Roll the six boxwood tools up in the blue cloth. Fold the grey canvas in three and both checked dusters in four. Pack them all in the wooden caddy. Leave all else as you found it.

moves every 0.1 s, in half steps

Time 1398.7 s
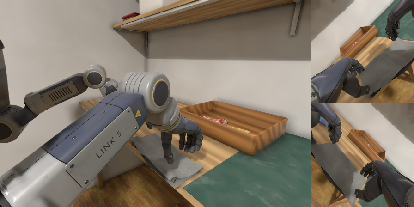C515 R519562350508599511563487576047t515516624i521578625m504578625r487578621l473581609e461550266 L492562390513599505408514463046t515484624i521423626m504422626r487422622l472420609e392550367

R503508504497500501500t500501500r500499500l500499500e521496494 L502508501498500504500t500499500i500501500m500501500r500501500l500501500
R506518505496500505500t500505500i500498500m500499500 L507518503497500507500
R511526505492500507500t500500501i500500501m500501500 L509524504497500510500
R510528507492500507500i500499500m500499500 L509526504497500510500
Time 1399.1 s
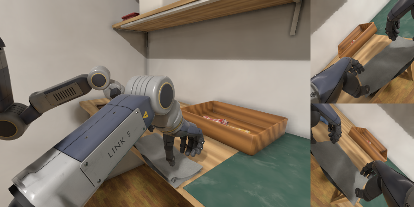C515 R520566351505600507563491577044t515519624i521577625m504578625r487577622l473580609e466549265 L493566391508600504408509462045t515483624i521423626m504423626r487423622l472420609e394549371

R508524506493500505500t500498500 L507526503497500507500
R503522504496500505500 L504522502497500505500
R501518503496500503500 L501518503498500504500
R499516502 L500514500498500504500
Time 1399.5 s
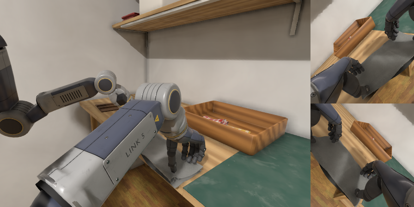C515 R522571352501600503564497577045t515517624i521577625m504577625r487577622l473580609e470549266 L494571392503600501407504462045t515483624i521423626m504423626r487423622l472420609e395548373

R498512499 L498512499
R499512497499500502500 L498512499
R498508499 L498510499
R498506499 L498506499
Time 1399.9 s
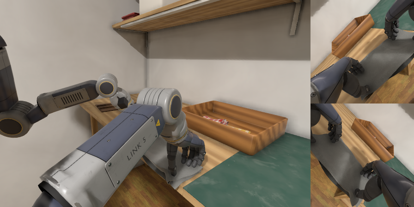C515 R522574352500600502564498577045t515517624i521577625m504577625r487577622l473580609e470549266 L494574392502600501407502462045t515483624i521423626m504423626r487423622l472420609e395548373

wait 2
L500500500
hold
R498502499t500499501m500501501
Rt500504500i500496500m500496500r500495500l500496500 L498500499t500495500i500505500m500505500r500505500l500505500
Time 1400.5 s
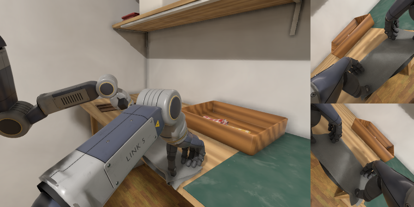C515 R522574352501600502564498577045t515517624i521577625m504576625r487577621l473580609e469549266 L494575392502600501407502462045t515483624i521423626m504423626r487423622l472420609e395548373

hold
Rt500505500i500496500m500496500 Ll500505500
Ri500500501m500499500r500496500l500495500 Lt500496499i500502499r500506500l500506500
Rt500509499i500498500m500499500r500496500l500495500 Lt500491498i500505499m500503499r500506500l500506500
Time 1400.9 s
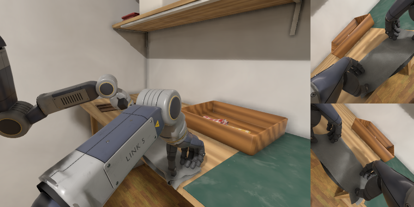C515 R521574352500600502564498577038t515519625i521573625m504572625r487572621l473575609e469549266 L494575392502600501407502462035t515479624i521429625m504428626r487429622l472427609e395548373

R500502500501500498500t501514497i500494499m500497499r500496500l500495500 Lt501487498i500507499m500504499
Rt501514497m500496499r500497500l500496500 Lt501489498l500503500
Rt501510498i500495499m500496499r500497500 Lt501492498i500505499m500503499r500503500l500503500
Rt500506499i500496500m500497500r500497500l500497500 L499498497501500498500t500495499i500504499m500504499r500504500l500504500
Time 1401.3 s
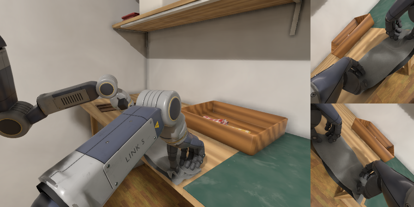C515 R522575352501600502564498577020t516533622i521567624m504569624r487567621l473569609e469549266 L494575392502600501407502462017t516466622i521436624m504432624r487434622l472432609e395548373

R499498497503500499500m500497500r500497500l500497500 Lt500496500
Rt500503500i500497500m500497500r500497500l500497500 L498498499501500498500i500502500
R498498499501500498500t500503500i500497500m500496500r500497500l500497500 Lt499508503i500496502m500499502r500502500l501502500
R498498499501500498500t500503500i500497500r500497500l500497500 L498500499501500498500t499504503i500499502m500502502
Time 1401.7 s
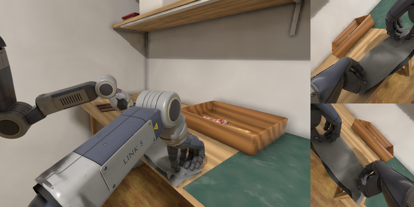C515 R522575352502600503564497577013t516537622i521563624m504565624r487564621l473566609e468549266 L494575392503600501407504462013t516464622i521438624m504435624r487437622l472435609e394549372

Rt500503499i500497499m500497500r500497500l500497500 Li500501501m500503501
Rt500504499i500497499m500497500r500497500l500497500 Lt500501500i500500501m500501500r500502500l500502500
Rm500497500l500497500 Lt500494498i500504499m500502499r500504500l500504500
Ri500498500 L498500499t499500500i500502500m500502500r500499500l499500500
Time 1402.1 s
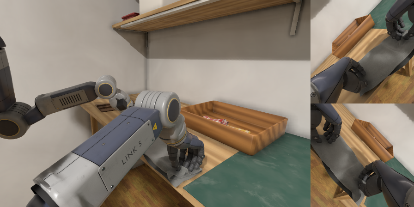C515 R522575352502600504564496577005t516541621i521560623m504562624r487560621l473562609e467549266 L494575392504600502407504462014t516466624i521437626m504437625r487440622l473438609e394549371

Rt499491504i500504502m500500501r500501500l500501500 Lr500499500l500499500
Rt499492503m500501501r500499500l500499500 Lt499503501r500498500
Rt500499501i500501500m500499500r500498500 Lt500503501
Rt501508498i500495499m500497499r500497500l500497500
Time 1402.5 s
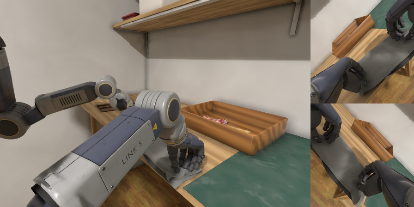C515 R522575352502600504564496577012t515536623i521563625m504561625r487559622l473561609e467549266 L494575392504600502407504462012t515466624i521439625m504439625r487439622l472437609e394549371

hold
Rt500505499i500497500 Lt500502500
Rt499491502i500502501m500502501r500504500l500504500
Rt499489503i500503501
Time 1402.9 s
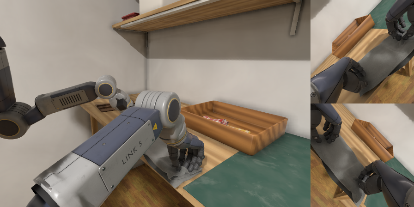C515 R522575352502600503564496577001t516542622i521558624m504559624r487557621l473559609e467549266 L494575392504600502407504462013t515467624i521439625m504439625r487439622l473437609e394549371

Rt499491502
hold
Rt499497501
Rt499494501i500503500m500503500r500503500l500503500
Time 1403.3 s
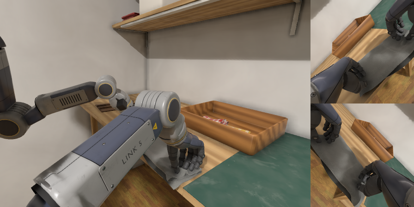C515 R522574352502600504564496577012t515534624i521561625m504561625r487562622l473564610e467549266 L494575392504600502407504462013t515468624i521439625m504439625r487439622l473437609e394549371

Rt500490500i500506500m500505500r500505500l500505500 L498498499
Rt500490500i500505500m500505500r500505500 L498494499
R498502499498502499500t500491500 L498492499
Rt500492500i500503500m500504500r500503500l500503500 L496492498t500503500i500496500m500496500r500496500l500496500
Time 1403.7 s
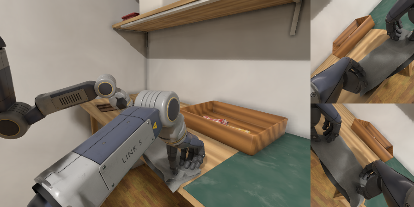C515 R522575352502600503564496576025t515526624i521566625m504566625r487567621l473568610e468549266 L494574391504600502407504462014t515468624i521439625m504439625r487439622l473437609e394549372

R496500498497500501500t500489500i500506500m500506500r500506500l500506500 L496490498t500506500i500493500m500493500r500493500l500492500
Rt500489500m500507500 L498490499499500502500l500493500
Rm500506500 L498488499
R498500499t500492500i500504500m500508500r500506500l500505500 L498486499499500502500t500502500i500498500m500498500r500498500l500498500
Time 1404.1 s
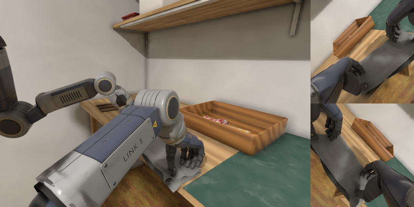C515 R521575352502600502564498577040t515517624i521572625m504572625r487571621l473574610e468549266 L493571391503600501407503462027t515474624i521433625m504432625r487432622l472430609e395548373

R496496498t500493500i500504500m500508500r500507500 L498484499t500508500i500492500m500492500r500491500l500492500
R496490498r500507500 L497484496i500492500r500492500
R497482496t500498500m500502500r500505500 L495486496
R497476496i500499500m500501500r500500501l500498500 L495486496t500502500i500499500m500499500r500499500l500499500
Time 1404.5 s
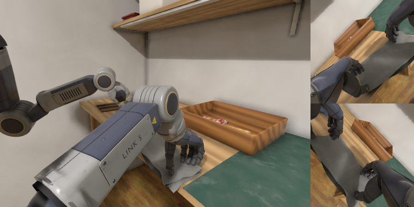C515 R521572351502600502564498577052t515511624i521575625m504579625r487579621l473578610e469549266 L493568391503600501407503462041t515481624i521425626m504425625r487424622l472422609e396548374

R495478496i500502500m500502500r500500501l500501500 L494488495t500509500i500492500m500492500r500492500l500492500
R492482494503500499500t500498501i500507501m500505501r500504500l500507500 L488492492501500498500t500512500i500489500m500488500r500488500l500489500
R483486489507500495500t500496500i500511500m500507500r500509500l500509500 L480496486503500493500r500490500
R475488483512500490500t500496500i500509500l500510499 L472498480507500486500
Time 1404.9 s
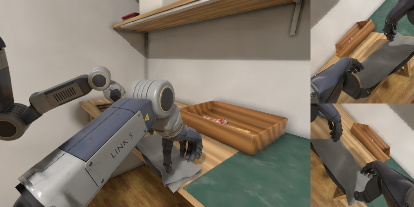C515 R519569350503600504564495576059t515509624i521582626m504584625r487582622l473584610e465550266 L491567389505600502407505462061t514491624i521415626m504414625r487414622l472412609e393549370

R468490478518500486500m500503500r500505500 L466498474508500479500i500498500l500499500
R467490477521500484500 L465496472510500476500
R472492480520500481500 L470496479510500474500
R479496483518500482500 L476500486511500477500
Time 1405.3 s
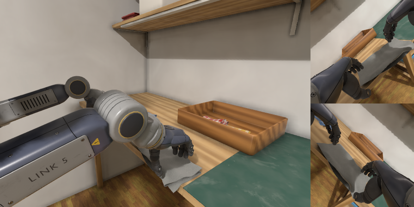C515 R513566346517596520562474574065t515507624i521586625m504587625r487587622l473589609e434548270 L484566384525596509411527464065t515493624i521413626m504413625r487413622l472411609e384548339

R487500489512500490500 L486504491507500486500
R495502496504500495500e486494491 L495502496
Re511504483
R500500500504500497500t500495500i500505500m500505500r500505500l500502500 L498500499502500496500t500505500i500495500m500495500r500495500l500496498
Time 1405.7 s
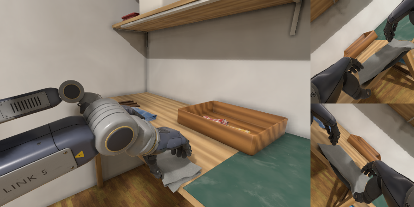C515 R512567345520595524561468573065t515507624i521587625m504587625r487587622l473589609e427546268 L483566384529595512412531464065t515493624i521413626m504413625r487413622l472411609e382546330

R495504497511500492500 L495504496506500487500
R489508495518500486500l500503499 L492508494508500479500
R490512493519500483500l500503499 L492514494510500476500
R492518494519500483500 L493516497510500476500
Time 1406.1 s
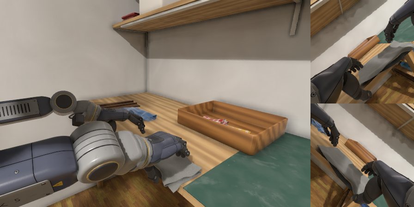C515 R511568345530588536556453568075t515502624i521591626m504592625r487592622l473593608e420542265 L483569383544588517418547467075t514498624i521409626m504408625r487408622l473410609e376542324

R495520496518500486500 L495520497508500479500
R498520495512502490500 L496520500507500486500
R502518496505502494500 L497516501504498491500
R504516502 L504514502
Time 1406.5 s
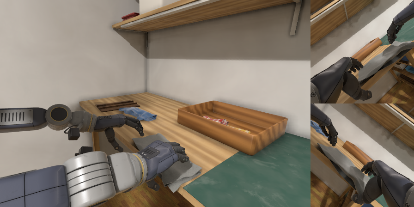C515 R511572344536583542554445564075t515502624i521591626m504592625r487592622l473594607e420541257 L482572383552583521423556469075t514498624i521409626m504408625r487408622l473410609e369541327

R507514508 L511516505
R510514512 L516514508
R513514515 L520514510
R514512516 L520512510
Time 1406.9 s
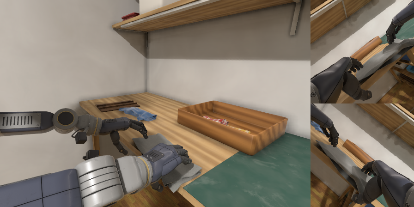C515 R514576347536583542554445564075t515502624i521591626m504592625r487592622l473594607e423543258 L486576385552583521423556468075t514498624i521409626m504408625r487408622l473410609e371543329

R512510512 L516510508
R507506508 L512506503
R502502505 L505502503
hold
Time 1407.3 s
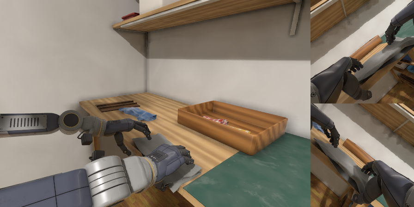C515 R516577349536583542554445564075t515502624i521591626m504592625r487592622l473594607e426544260 L489577386552583521423556468075t514498624i521409626m504408625r487408622l473410609e374545332

hold
R498504499 L499504497
R498510499 L499510497
R499514497 L498512499
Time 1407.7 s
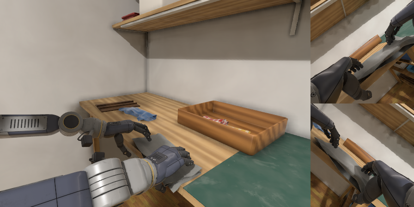C515 R515579349536583542554445564075t515502624i521591626m504592625r487592622l473594607e426545260 L489579386552583521423556468075t514498624i521409626m504408625r487408622l473410609e374545332

R499514497 L498514499
R498510499 L498512499
R498508499 L498508499
L496504498
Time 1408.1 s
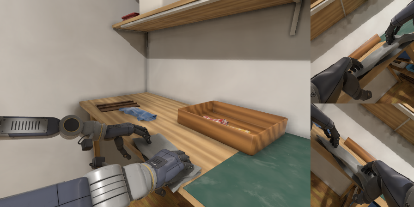C515 R515581349536583542554445564075t515502624i521591625m504592625r487592622l473594607e427545258 L489581386552583521423556468075t514498624i521409626m504408625r487408622l473410609e373545333

L493500497
L488498492
L485500490
R496500498 L483500489
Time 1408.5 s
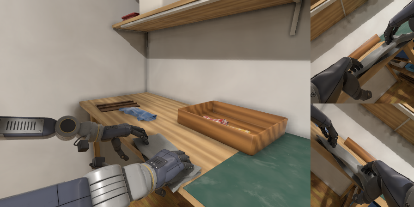C515 R515581349536583542553445564075t515502624i521591625m504592625r487592622l473594607e427545258 L486581384552583521423556468075t514498624i521408626m504408625r487408622l473410609e371544333

L485498490
L486498489
R496500498 L485500490
L486500491
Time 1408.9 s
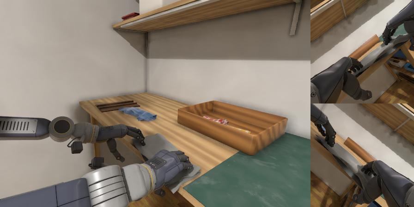C515 R515581349536583542554445564075t515502624i521592625m504592625r487592622l473594607e427545258 L483581382552583521423556469075t514498624i521408626m504408625r487408622l473410609e368543331

R497498496 L491498491
R499496497 L495494496
R498494499 L498492499
R500492500 L498490499
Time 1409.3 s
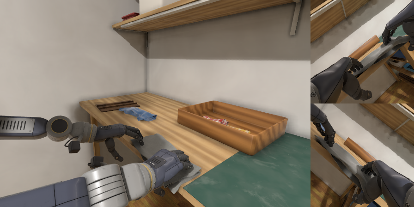C515 R515580349536583542553445564075t515502624i521592625m504592625r487592622l473594607e427544258 L482580382552583521423556468075t514498624i521408626m504408625r487408622l473410609e367542330

R500492500 L498488499
hold
hold
hold
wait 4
